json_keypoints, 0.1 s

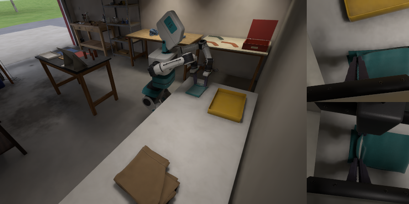R 357 116 42, 19 -2 -98, -14 -99 0, 6. L 463 100 40, 0 1 -100, -14 -99 -1, 6. Base. Camera 644 -1311 872, -40 69 -61, 88 46 -5
{"right": {"points": [334.8, 118.1, 160.3, 359.2, 128.5, 42.6, 355.6, 102.6, 42.4]}, "left": {"points": [463.2, 99.2, 160.0, 461.3, 87.2, 40.0, 464.9, 112.5, 40.1]}, "base": [0.0, 0.0, 0.000]}

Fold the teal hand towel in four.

{"right": {"points": [335.4, 120.2, 154.9, 358.5, 130.4, 36.8, 354.9, 104.3, 36.8]}, "left": {"points": [463.0, 101.0, 153.1, 461.5, 89.2, 33.0, 464.9, 113.6, 33.1]}}
